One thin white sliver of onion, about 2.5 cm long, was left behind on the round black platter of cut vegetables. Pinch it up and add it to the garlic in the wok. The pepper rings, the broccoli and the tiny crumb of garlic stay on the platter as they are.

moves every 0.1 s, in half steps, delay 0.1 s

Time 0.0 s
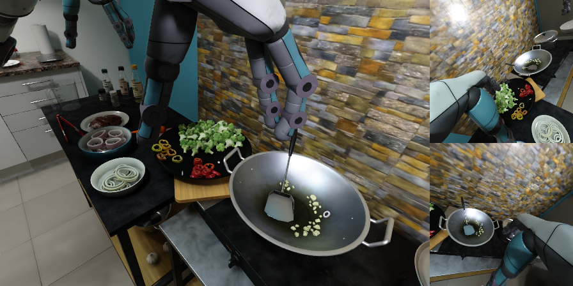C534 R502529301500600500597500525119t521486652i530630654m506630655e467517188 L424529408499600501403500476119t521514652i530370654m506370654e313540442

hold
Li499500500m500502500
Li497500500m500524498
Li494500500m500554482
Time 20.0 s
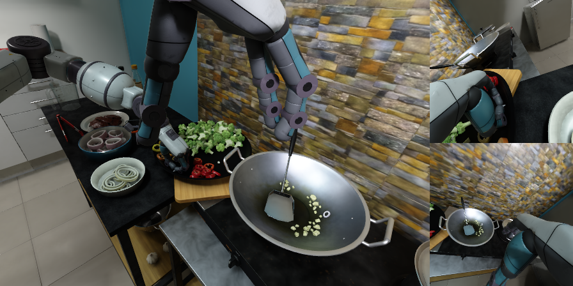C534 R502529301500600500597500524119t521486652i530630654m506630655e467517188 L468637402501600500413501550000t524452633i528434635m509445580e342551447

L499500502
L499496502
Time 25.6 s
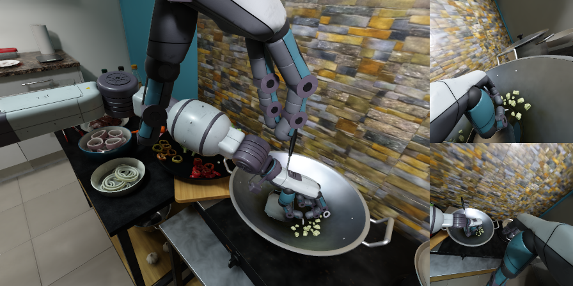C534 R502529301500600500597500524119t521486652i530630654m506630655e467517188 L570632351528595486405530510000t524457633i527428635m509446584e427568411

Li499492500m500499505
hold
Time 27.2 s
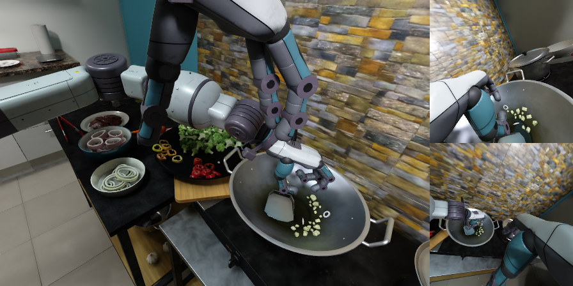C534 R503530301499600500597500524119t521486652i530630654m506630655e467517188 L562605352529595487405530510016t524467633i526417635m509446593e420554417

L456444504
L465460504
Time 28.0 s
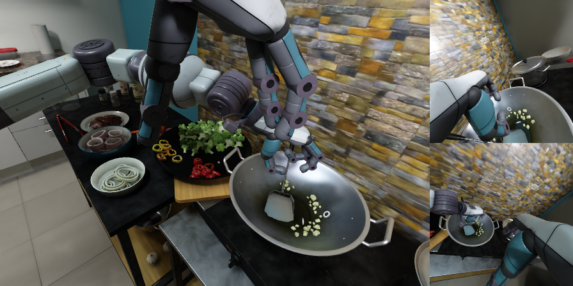C534 R503530301499600500597500524119t521486652i530630654m506630655e467517188 L552591353528595486405530510016t524467633i526417635m509446593e412547422

hold
hold
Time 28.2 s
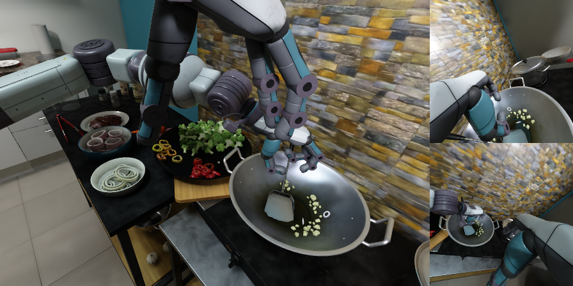C534 R502529301500600500597500524119t521486652i530630654m506630655e467517188 L552591353528595486405530510016t524467633i526417635m509446593e412547422

hold
hold
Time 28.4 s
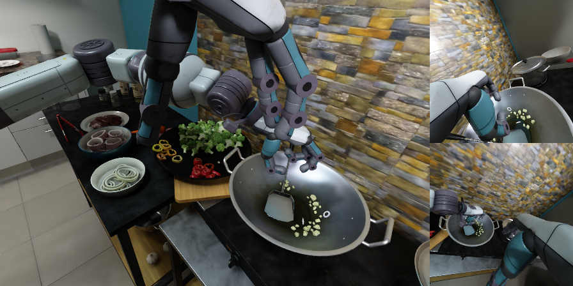C534 R502529301500600500597500524119t521486652i530630654m506630655e467517188 L552591353528595486405530510016t524467633i526417635m509446593e412547422

hold
hold
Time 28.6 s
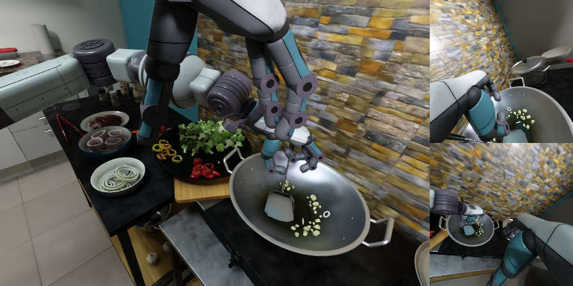C534 R503529301500600500597500524119t521486652i530630654m506630655e467517188 L552591353528595486405529510016t524467633i526417635m509446593e412547422

done
